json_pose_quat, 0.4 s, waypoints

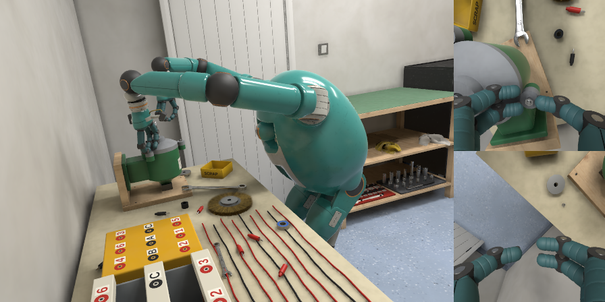R 486 -262 1015, -1 -1 -100, 72 70 -1, 17, tips 0 -18 129, 12 17 130, -12 16 131. L 601 75 988, -6 -12 -99, 42 90 -14, 15, tips 0 15 129, 12 -19 133, -12 -14 131. Base. Camera 630 1171 1282, -25 -92 -29, -95 29 -12
{"right": {"position": [0.486, -0.262, 1.015], "rotation": [0.001, -0.388, -0.922, 0.004], "gripper": 0.017, "thumb": [0.000, -0.018, 0.129], "index": [0.012, 0.017, 0.130], "middle": [-0.012, 0.016, 0.131]}, "left": {"position": [0.601, 0.075, 0.988], "rotation": [0.018, -0.219, -0.973, 0.068], "gripper": 0.015, "thumb": [0.000, 0.015, 0.129], "index": [0.012, -0.019, 0.133], "middle": [-0.012, -0.014, 0.131]}, "base": [0.000, 0.000, 0.000]}

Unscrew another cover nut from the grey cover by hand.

{"right": {"position": [0.487, -0.262, 1.015], "thumb": [0.000, -0.018, 0.130], "index": [0.012, 0.017, 0.131], "middle": [-0.012, 0.017, 0.131]}, "left": {"position": [0.606, 0.078, 0.986], "rotation": [-0.010, -0.641, -0.764, 0.068], "gripper": 0.014, "thumb": [0.000, 0.016, 0.129], "index": [0.012, -0.016, 0.131], "middle": [-0.012, -0.015, 0.131]}}
